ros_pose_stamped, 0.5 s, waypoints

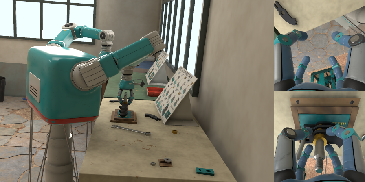R 370 9 92, 2 1 -100, -97 -26 -2, 40, tips 0 -27 123, 27 0 123, 0 27 123, -28 0 123. L 352 243 216, 0 0 -100, -16 -99 0, 63, tips 0 39 123, 38 0 123, 0 -38 123, -39 0 123. Base. Camera -467 -1390 549, 53 82 -23, 85 -53 8
right_pose: {position: {x: 0.3699, y: 0.0091, z: 0.0920}, orientation: {x: -0.793, y: 0.609, z: -0.004, w: 0.011}}
right_gripper: {position: 0.0404}
right_thumb: {thumb_x: 0.0000, thumb_y: -0.0265, thumb_z: 0.1230}
right_index: {index_x: 0.0266, index_y: 0.0000, index_z: 0.1225}
right_middle: {middle_x: 0.0000, middle_y: 0.0273, middle_z: 0.1229}
right_ring: {ring_x: -0.0282, ring_y: 0.0000, ring_z: 0.1227}
left_pose: {position: {x: 0.3518, y: 0.2432, z: 0.2162}, orientation: {x: 0.997, y: -0.079, z: -0.002, w: 0.001}}
left_gripper: {position: 0.0634}
left_thumb: {thumb_x: 0.0000, thumb_y: 0.0388, thumb_z: 0.1228}
left_index: {index_x: 0.0382, index_y: 0.0000, index_z: 0.1226}
left_middle: {middle_x: 0.0000, middle_y: -0.0380, middle_z: 0.1228}
left_ring: {ring_x: -0.0386, ring_y: 0.0000, ring_z: 0.1232}
base: {forward: 0.0000, left: 0.0000, turn_left: 0.000}

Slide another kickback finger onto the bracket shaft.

right_pose: {position: {x: 0.3689, y: 0.0091, z: 0.1258}, orientation: {x: -0.793, y: 0.609, z: -0.004, w: 0.011}}
right_gripper: {position: 0.0406}
right_thumb: {thumb_x: 0.0000, thumb_y: -0.0268, thumb_z: 0.1230}
right_index: {index_x: 0.0267, index_y: 0.0000, index_z: 0.1225}
right_middle: {middle_x: 0.0000, middle_y: 0.0267, middle_z: 0.1229}
right_ring: {ring_x: -0.0263, ring_y: 0.0000, ring_z: 0.1227}
left_pose: {position: {x: 0.3871, y: 0.2556, z: 0.1826}, orientation: {x: 1.000, y: -0.022, z: -0.003, w: 0.001}}
left_gripper: {position: 0.0635}
left_thumb: {thumb_x: 0.0000, thumb_y: 0.0391, thumb_z: 0.1228}
left_index: {index_x: 0.0386, index_y: 0.0000, index_z: 0.1227}
left_middle: {middle_x: 0.0000, middle_y: -0.0384, middle_z: 0.1229}
left_ring: {ring_x: -0.0390, ring_y: 0.0000, ring_z: 0.1232}
base: {forward: -0.0001, left: 0.0000, turn_left: 0.000}
